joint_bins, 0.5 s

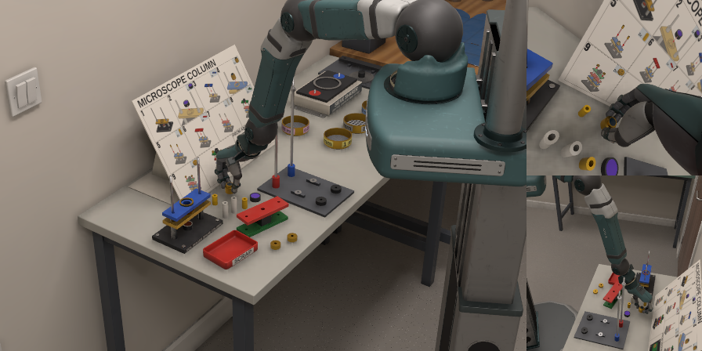R joints 46 97 65 -18 0, 485 -414 35, 0 0 -100, 70 -72 0, 19, tips 15 29 124, 24 63 125, 6 63 125. Torso joints 922. Base. Camera 172 1423 1220, 10 -84 -53, -99 -12 0

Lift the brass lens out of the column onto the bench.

128 135 119 130 128 11 128 126 129 128 129 129 128 128 128 128 128 128 128
